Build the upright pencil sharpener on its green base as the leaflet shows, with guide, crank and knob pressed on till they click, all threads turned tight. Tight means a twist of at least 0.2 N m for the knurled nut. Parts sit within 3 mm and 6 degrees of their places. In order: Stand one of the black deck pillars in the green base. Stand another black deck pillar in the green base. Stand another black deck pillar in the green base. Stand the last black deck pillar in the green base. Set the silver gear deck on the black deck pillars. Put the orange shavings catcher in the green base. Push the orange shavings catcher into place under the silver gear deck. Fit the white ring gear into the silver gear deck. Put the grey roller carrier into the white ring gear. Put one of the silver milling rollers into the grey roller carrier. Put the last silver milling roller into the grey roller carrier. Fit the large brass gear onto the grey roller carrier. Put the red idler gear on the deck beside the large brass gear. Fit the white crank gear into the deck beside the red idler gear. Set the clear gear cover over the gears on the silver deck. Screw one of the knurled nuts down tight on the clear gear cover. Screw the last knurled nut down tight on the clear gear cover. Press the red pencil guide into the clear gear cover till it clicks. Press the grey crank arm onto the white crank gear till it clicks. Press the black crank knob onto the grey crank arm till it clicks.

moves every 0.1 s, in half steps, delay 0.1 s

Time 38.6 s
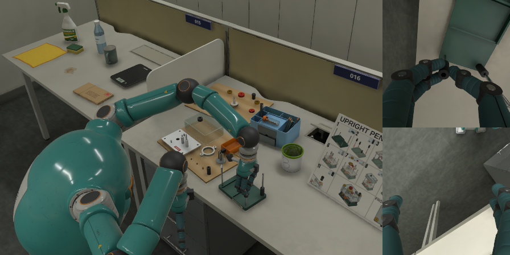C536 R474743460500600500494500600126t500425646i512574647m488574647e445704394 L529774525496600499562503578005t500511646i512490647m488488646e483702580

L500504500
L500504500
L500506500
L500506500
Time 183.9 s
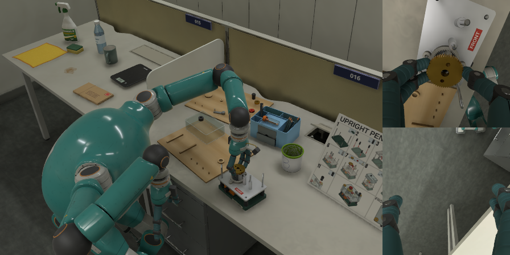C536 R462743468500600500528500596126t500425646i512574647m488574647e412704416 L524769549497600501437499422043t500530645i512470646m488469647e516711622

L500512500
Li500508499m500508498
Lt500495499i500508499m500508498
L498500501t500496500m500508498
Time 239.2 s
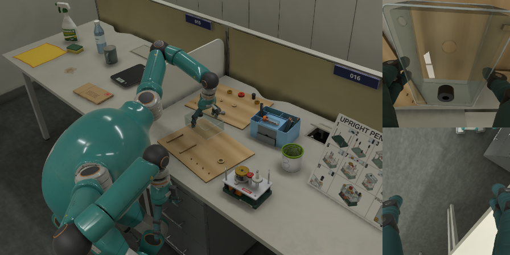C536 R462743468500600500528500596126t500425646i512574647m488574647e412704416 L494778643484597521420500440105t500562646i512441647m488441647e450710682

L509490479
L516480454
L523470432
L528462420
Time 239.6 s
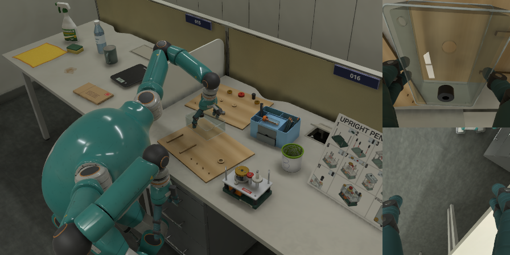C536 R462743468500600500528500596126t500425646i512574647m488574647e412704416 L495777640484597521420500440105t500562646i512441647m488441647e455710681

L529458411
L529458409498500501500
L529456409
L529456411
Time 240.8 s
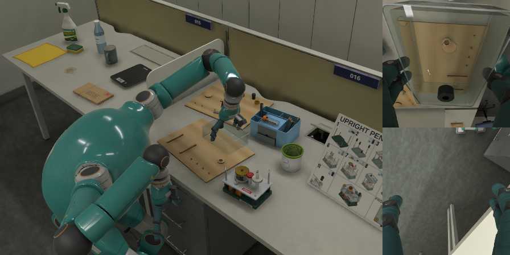C536 R462743468500600500528501596126t500425646i512574647m488574647e412704416 L516750581484597521420500440105t500562646i512441647m488441647e507704640

L532474404498502499500e516460408
L532480404e512470409
L530490407498500499500e512486409
L530502413498500499500
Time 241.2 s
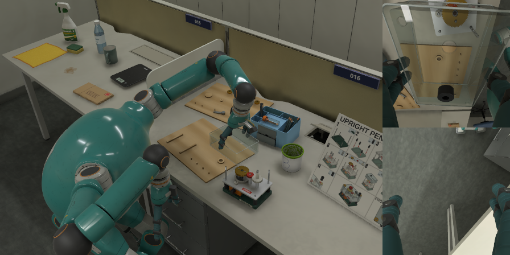C536 R462743468500600500528500596126t500425646i512574647m488574647e412704416 L522745560485597520420500441105t500562646i512441647m488441647e512696620

L525512433499500498500
L517520456502500499500
L509514479
hold
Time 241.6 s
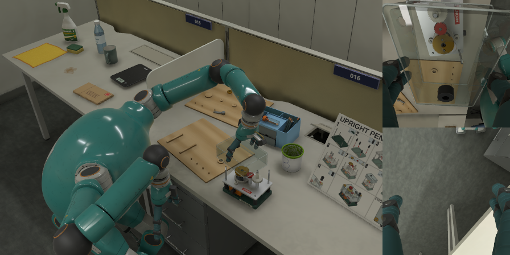C536 R462743468500600500528500596126t500425646i512574647m488574647e412704416 L528747545485597521420500440105t500562646i512441647m488441647e514698604

hold
L498500501
L500500500
L511502501502490499500
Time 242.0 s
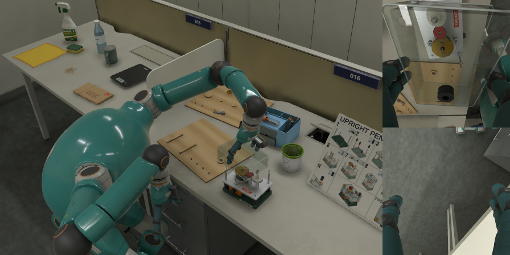C536 R462743468500600500528500596126t500425646i512574647m488574647e412704416 L528747544485597521420500440105t500562646i512441647m488441647e514698603

L519504503502478499500
L522510504500476500500
L520516505500478500500
L511530503
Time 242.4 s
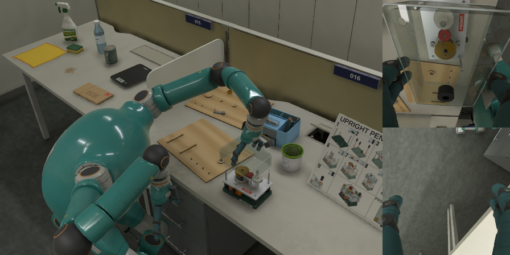C536 R462743468500600500528500596126t500425646i512574647m488574647e412704416 L531748544483597520426501433105t500562646i512441647m488441647e515699603

L504544499
L500552500500500500500
L500552500
L500542500e504512501
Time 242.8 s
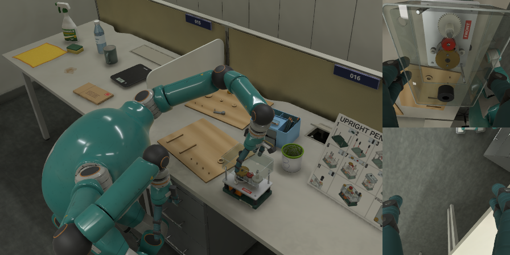C536 R462743468500600500528500596126t500425646i512574647m488574647e412704416 L533756545482597519431501427105t500562646i512441647m488441647e516704603

L499530498
hold
L500504500
hold
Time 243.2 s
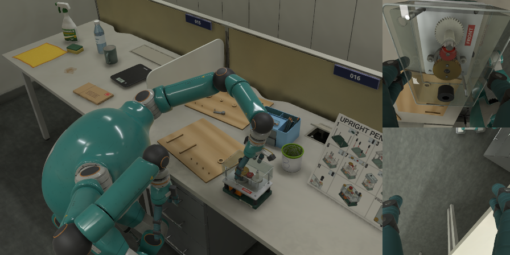C536 R462743468500600500528500596126t500425646i512574647m488574647e412704416 L533765545481596519432501427105t500562646i512441647m488441647e517706604

hold
L500500500
L499502498502500499500
L499504498
L500504500
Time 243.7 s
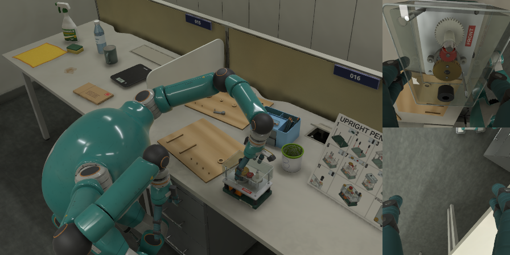C536 R462743468500600500528500596126t500425646i512574647m488574647e412704416 L533765544482596519432501427105t500562646i512441647m488441647e517706603

hold
L500502500
L500502500
L500504500
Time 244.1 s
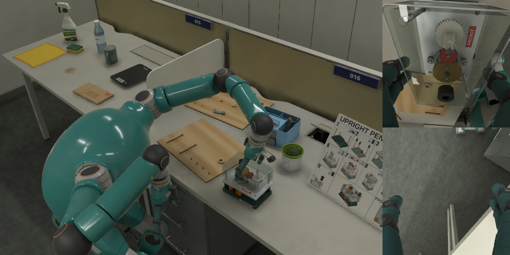C536 R462743468500600500528500596126t500425646i512574647m488574647e412704416 L533766545482596519432502427105t500562646i512441647m488441647e517706603

L500504500
hold
L499502498
L499504498
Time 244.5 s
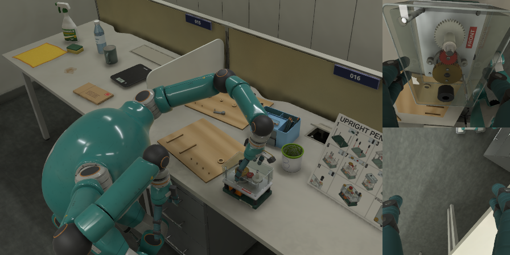C536 R462743468500600500528500596126t500425646i512574647m488574647e412704416 L533767545482596519432502427105t500562646i512441647m488441647e517707603

L500504500
L501504502
L500504500
L500504500
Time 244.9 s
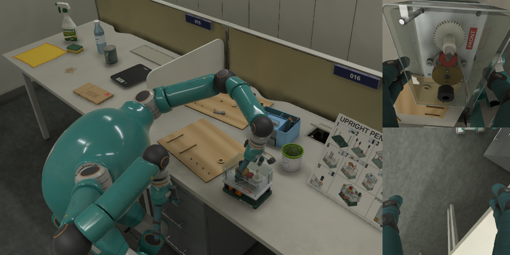C536 R462743468500600500528500596126t500425646i512574647m488574647e412704416 L533768545482596519432502427105t500562646i512441647m488441647e517707603

hold
hold
hold
L500508500
L500516500
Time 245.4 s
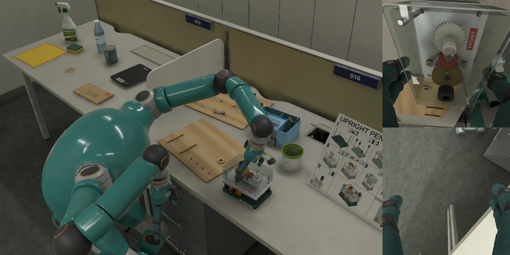C536 R462743468500600500528500596126t500425646i512574647m488574647e412704416 L533769544482596519432502427105t500562646i512441647m488441647e518708603

L498516501
L500508500
L500504500
hold
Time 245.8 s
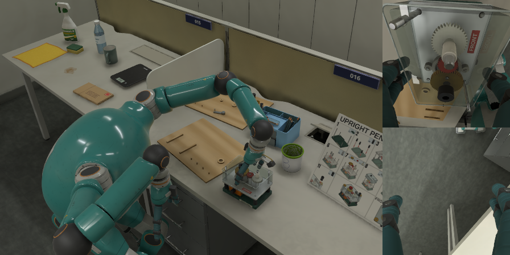C536 R462743468500600500528500596126t500425646i512574647m488574647e412704416 L533772545482596519432502427105t500562646i512441647m488441647e518709603

L500500500
hold
Lt500487502i500511501m500510501
Lt500496501i500504501m500503501
Lt500501500i500499500m500499500
Lt500502500i500498500m500498500
Lt500503500i500497500m500497500
Lt500504500i500496500m500496500
Lt500506500i500492500m500493500
Li500494500
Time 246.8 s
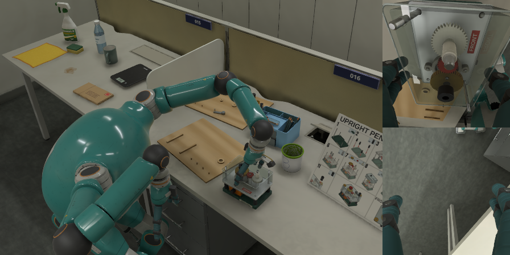C536 R462743468500600500528500596126t500425646i512574647m488574647e412704416 L533772545482596519432501427113t500567645i512437647m488436647e518709603

Lt500502500
Lm500499500
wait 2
L500498500
L500486500
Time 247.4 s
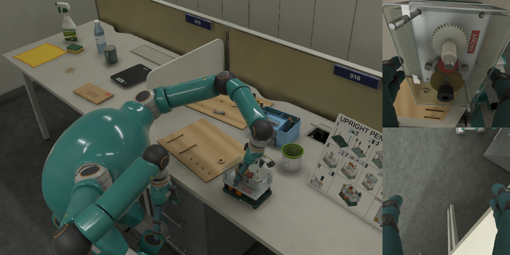C536 R462743468500600500528500596126t500425646i512574647m488574647e412704416 L533772545482596519432502427123t500571645i512431646m488431647e518709603

L500472500
L500460500
L500458500
L500472500
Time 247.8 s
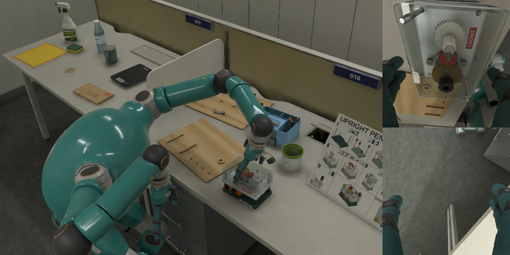C536 R462743468500600500528500596126t500425646i512574647m488574647e412704416 L533768545482596519432502427123t500571645i512431646m488431647e517707603

hold
hold
hold
L499486513500492500500t500491500i500509500m500508500
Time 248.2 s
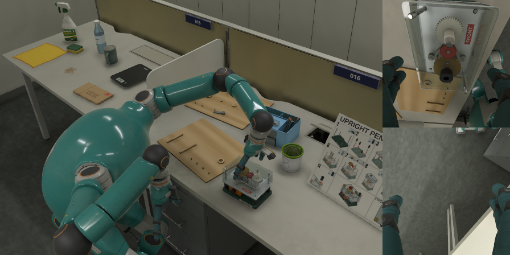C536 R462743468500600500528500596126t500425646i512574647m488574647e412704416 L533763545482596519432502427123t500571645i512431646m488431647e517706603

L499470525499484498500t500487500i500512500m500512500
L500468537498470499500i500512500m500511500
L499476548498458499500t500493500i500511500m500511500e489482559
L500482560499446498500t500495500i500512500m500511500e485484573
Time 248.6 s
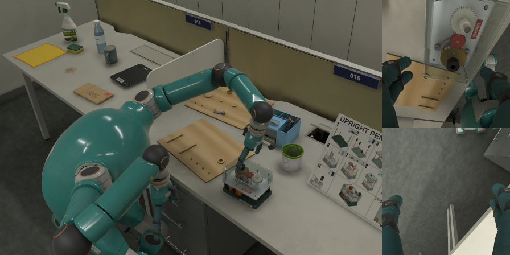C536 R462743468500600500528500596126t500425646i512574647m488574647e412704416 L532758551480597515445501417099t500558645i512443647m488442647e516703609

L499484571499436498500t500495500i500512500m500511500e478486587
L499486579498430499500t500494500i500512500m500511500e471490597
L499488585497428497500t500493500i500512500m500511500
L499492587499428496500t500492500i500512500m500512500
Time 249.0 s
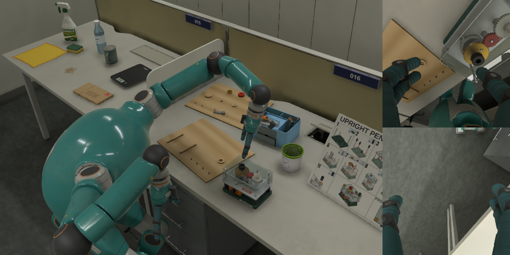C536 R462743468500600500528500596126t500425646i512574647m488574647e412704416 L532754566478597503490501400079t500552646i512457647m488456647e511700627

L497492588501430498500t500491500i500512500m500512500
L498494590501430498500t500491500i500511500m500512500
L498496592501428498500t500491500i500505500m500505500
L496498592501428498500t500489500i500505500m500506500
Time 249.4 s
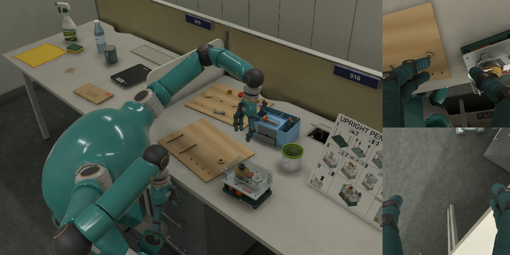C536 R462743468500600500528500596126t500425646i512574647m488574647e412704416 L532753583481598493536501407057t500543646i512469647m488468647e501701648

L496500592501428498500t500488500
L496502592504428499500t500499500i500502500m500502500
L499502594504430499500t500495499i500506499m500507499
L497504594504430499500t500498500i500501500m500502500
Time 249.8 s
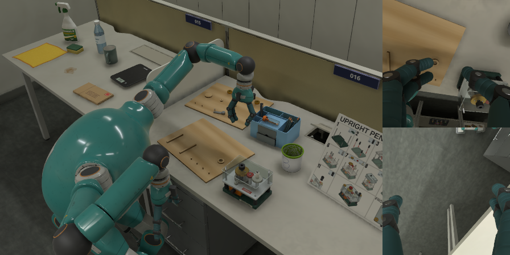C536 R462743468500600500528500596126t500425646i512574647m488574647e412704416 L531753603489598486580501440041t500532646i512474647m488473647e487705665

L497504594504428499500t500491499i500505499m500505499
L496506592504428499500t500498500i500498500m500498500
L496506592504430499500t500498500
L497508594504430501500e444526530
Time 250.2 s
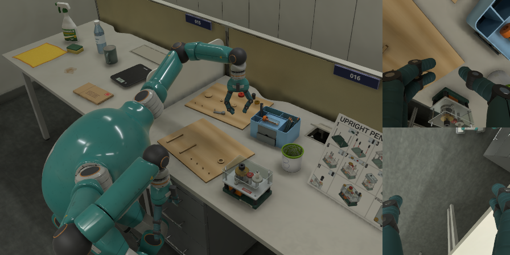C536 R462743468500600500528500596126t500425646i512574647m488574647e412704416 L530755625499599485600500496034t500527645i512476646m488476646e473710675

L497508594504428501500e453528523
L498510592504428501500
L496512592505430503500
L496512592503430503500
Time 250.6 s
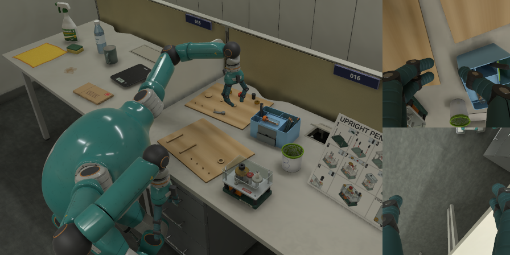C536 R462743468500600500528500596126t500425646i512574647m488574647e412704416 L530757646505599489588501548035t500527645i512474646m488474646e462715681

L498512592502428501500
L498514592504428501500e475510507
L498514592503430503500
L498516592503430503500
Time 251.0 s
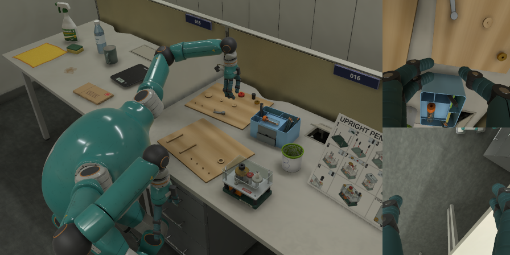C536 R462743468500600500528500596126t500425646i512574647m488574647e412704416 L529759666507600495551501586035t500527645i512474646m488474647e454717683

L498518592503428503500
L498520590501428504500e498502501
L497522588501430504500
L497522588501430502500
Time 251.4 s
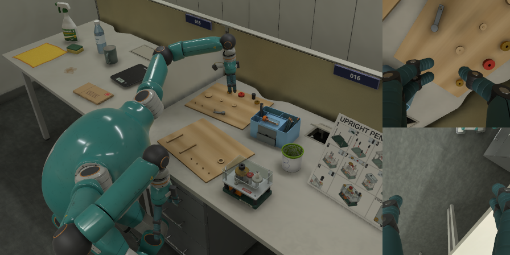C536 R462743468500600500528500596126t500425646i512574647m488574647e412704416 L529764686506600499499501600035t500527645i512474646m488474647e452717683

L497524588501430502500
L499528585501428504500
L500532583499428504500e531500493
L498536577499432502500
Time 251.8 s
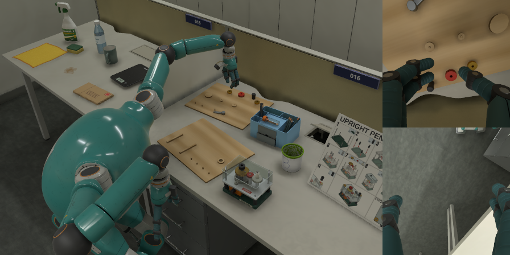C536 R462743468500600500528500596126t500425646i512574647m488574647e412704416 L528768702503600501453500588035t500527645i512474646m488474647e455715682

L499538571498436501500
L498540559500444500500
L499542548501454502500
L499544535500472500500
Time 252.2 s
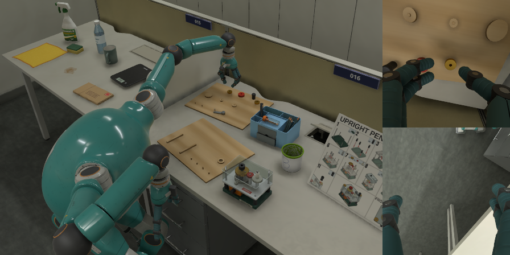C536 R462743468500600500528500596126t500425646i512574647m488574647e412704416 L528778719501600500415500553035t500527645i512474646m488474647e463715680

L501542525500486500500
L499526513
L499508504
hold
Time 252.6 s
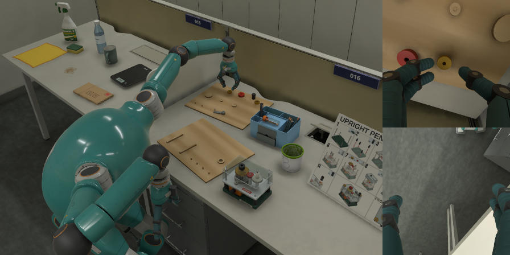C536 R462743468500600500528500596126t500425646i512574647m488574647e412704416 L528785723500600500410500544035t500527645i512474646m488474647e470715678

L500500500
L502504499
L501520498
L501534498502500499500
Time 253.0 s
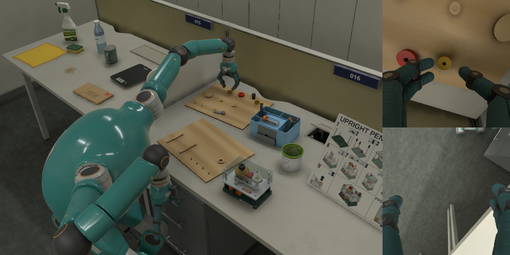C536 R462743468500600500528500596126t500425646i512574647m488574647e412704416 L528786723500600500410500544035t500527645i512474646m488474647e470715678

L501532498
L500522500
L500514500
L500510500
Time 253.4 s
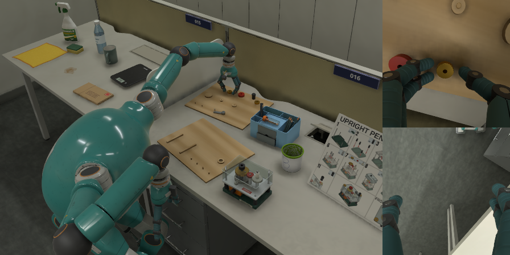C536 R462743468500600500528500596126t500425646i512574647m488574647e412704416 L528792723500600501410500544035t500527645i512474646m488474647e471716677

L500506500
L500504500
Li500499501
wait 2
L500502500
L500500500i500498501m500499500
hold
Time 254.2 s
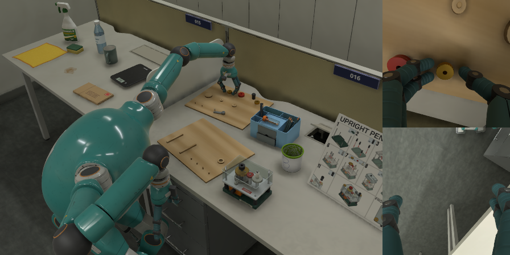C536 R462743468500600500528500596126t500425646i512574647m488574647e412704416 L528792723500600500410500544035t500527645i512475646m488474646e472716677

hold
Lt500495500i500504500m500505500
Li500505500m500505500
hold
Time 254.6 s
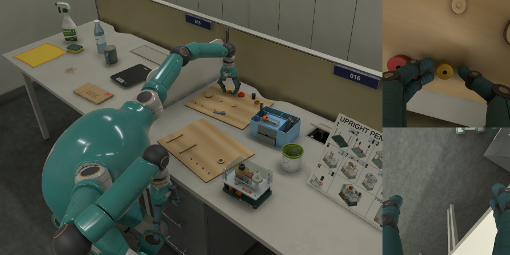C536 R462743468500600500528500596126t500425646i512574647m488574647e412704416 L528792723500600500410500544032t500525645i512475647m488476646e471716677

Lt500495500i500505500m500505500
Li500505500m500505500
Lt500496500i500505500m500505500
Lt500496500i500505500m500505500
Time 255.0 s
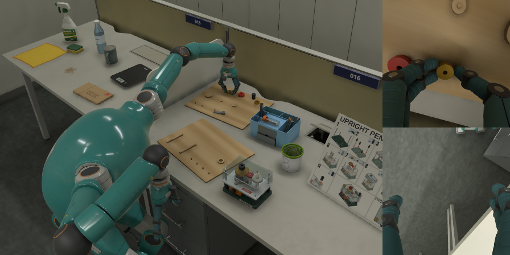C536 R462743468500600500528500596126t500425646i512574647m488574647e412704416 L528792723500600500410500544022t500520645i512480646m488481646e471716677

Lt500501500i500505500m500505500
Lt500501500i500505500m500499500
Lt500498499i500501499m500502499
Lt500492498i500502499m500504499
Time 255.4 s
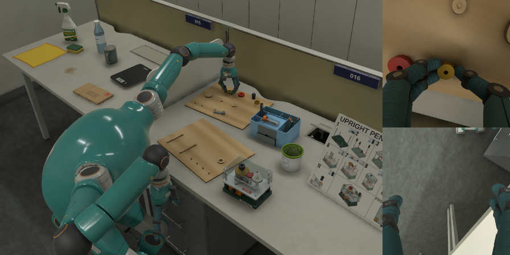C536 R462743468500600500528500596126t500425646i512574647m488574647e412704416 L528792723500600501410500544019t500520646i512485647m488483647e471716677

Lt500488496i500504498m500508497
L500498500t500491497m500506498
L500492500m500507498
L500482500i500505498
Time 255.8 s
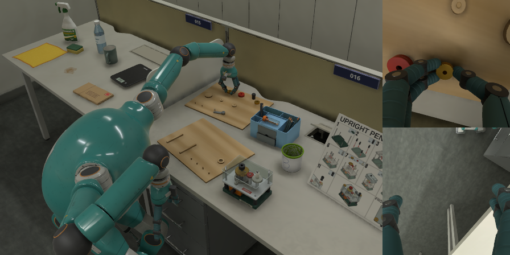C536 R462743468500600500528500596126t500425646i512574647m488574647e412704416 L528792723500600501410500544016t500517645i512484646m488484647e471716677

L500474500
L500476500
hold
hold
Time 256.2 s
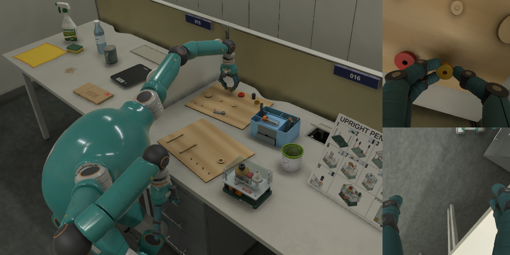C536 R462743468500600500528500596126t500425646i512574647m488574647e412704416 L528787723500600501410500544016t500517645i512484646m488484647e470715678

hold
L497488476498502501500
L496476447498506501500e452490515
L493468423500518500500
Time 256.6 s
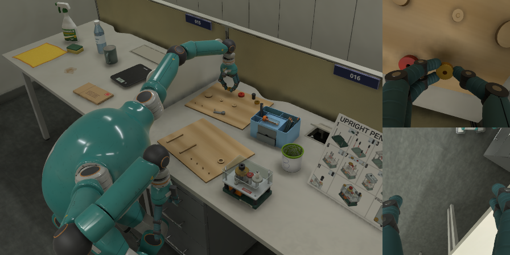C536 R463743468500600500528500596126t500425646i512574647m488574647e412704416 L528786719500600500411500545016t500517645i512484646m488484647e468715679

L493464407502528499500
L493462398499534498500i500506498m500508497
L492466396499538498500t500491497m500509497e457500508
L492470394500540500500t500490497i500507498e471504506
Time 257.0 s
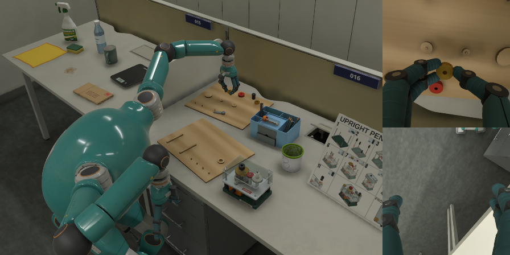C536 R462743468500600500528500596126t500425646i512574647m488574647e412704416 L527779702501600501420500560016t500517645i512484646m488484647e454713682

L491470392498540501500e480504503
L491472392498540501500e488500501
L491474392498540501500t500490496e498500501
L491474392498540501500e508502500
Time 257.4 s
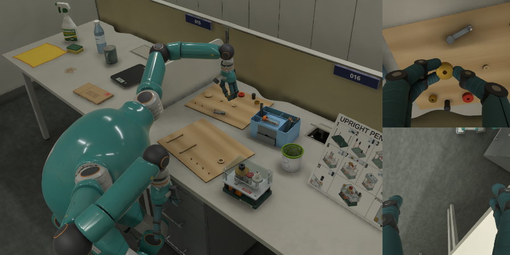C536 R462743468500600500528500596126t500425646i512574647m488574647e412704416 L524772676502600502445500583015t500517645i512485646m488484647e449713683

L491476391498540501500
L491476391498540501500
L491478392498540501500
L491480392498540501500
